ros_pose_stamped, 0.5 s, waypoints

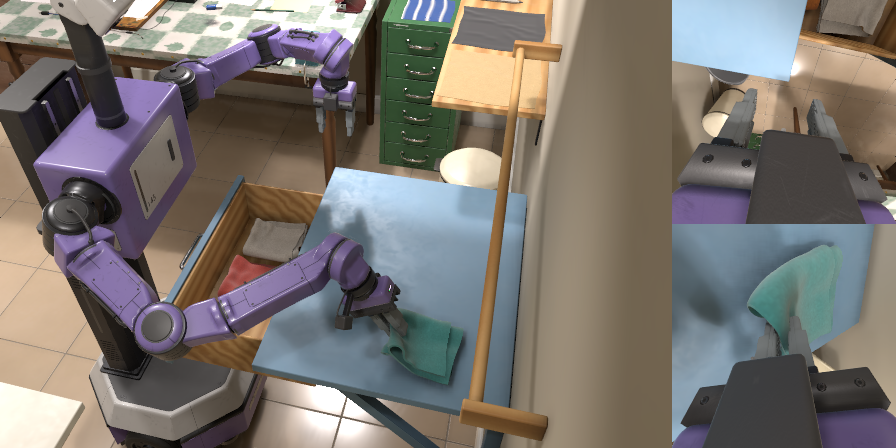R 703 -205 832, 53 0 -85, 85 -1 53, 15. L 459 288 931, 0 0 -100, -100 2 0, 61. Base. Camera 808 -971 1865, -20 69 -70, 97 25 -3
right_pose: {position: {x: 0.7033, y: -0.2049, z: 0.8324}, orientation: {x: 0.683, y: 0.675, z: 0.196, w: 0.197}}
right_gripper: {position: 0.0147}
left_pose: {position: {x: 0.4591, y: 0.2885, z: 0.9314}, orientation: {x: -0.702, y: 0.712, z: 0.000, w: 0.001}}
left_gripper: {position: 0.0609}
base: {forward: 0.0000, left: 0.0000, turn_left: 0.000}

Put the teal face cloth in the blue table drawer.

right_pose: {position: {x: 0.6621, y: -0.2041, z: 0.9152}, orientation: {x: 0.691, y: 0.683, z: 0.167, w: 0.167}}
right_gripper: {position: 0.0096}
left_pose: {position: {x: 0.4589, y: 0.2885, z: 0.9314}, orientation: {x: -0.702, y: 0.712, z: 0.000, w: 0.001}}
